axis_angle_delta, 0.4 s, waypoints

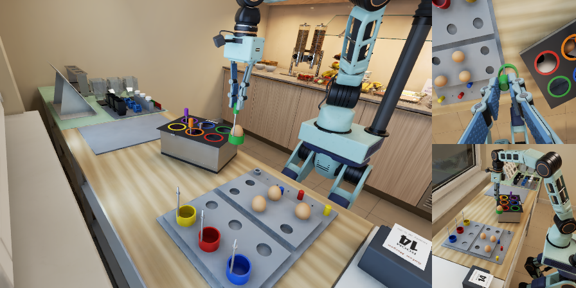R 509 -120 307, 1 0 -100, 9 -100 1, 17. Base. Camera 992 341 491, -59 -67 -45, -77 64 7

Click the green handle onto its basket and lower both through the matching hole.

position: -7.5 -13.0 4.0; rotation: 0.02 0.08 1.00 6.1; gripper: 0.0
